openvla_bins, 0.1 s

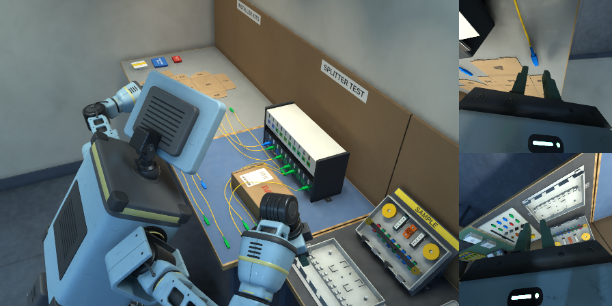R 195 275 1087, 38 70 60, -11 -61 78, 19. L -338 -210 2080, 0 42 91, -100 -2 1, 30. Base. Camera 1149, 0 -80 -61

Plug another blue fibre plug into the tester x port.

128 128 128 128 128 128 45 128 129 129 128 128 128 69 128 128 128
